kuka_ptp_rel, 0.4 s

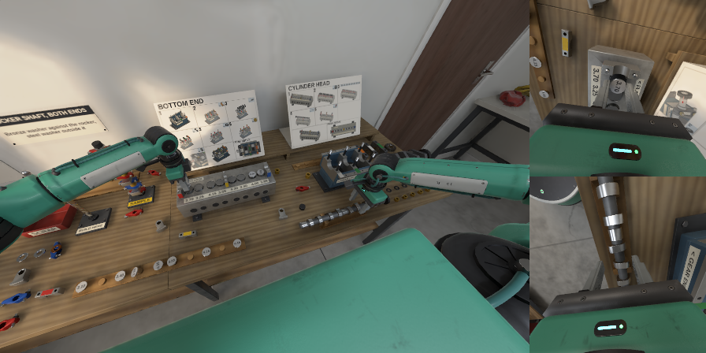R joints 76 94 -104 122 -105 65 -58, 361 -497 878, 0 0 -100, 100 -2 0, 52. L joints 78 30 -88 89 80 -86 -33, 630 121 942, 0 -1 -100, 100 -3 0, 30. Torso joints 689. Base. Camera 128 -28 1477, 62 -22 -76, -33 -94 0

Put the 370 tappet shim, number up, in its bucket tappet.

L: PTP_REL {A1 -1.18, A2 -0.14, A3 -0.36, A4 -0.56, A5 -0.99, A6 1.04, A7 -0.27}
L: GRIP(21.7)
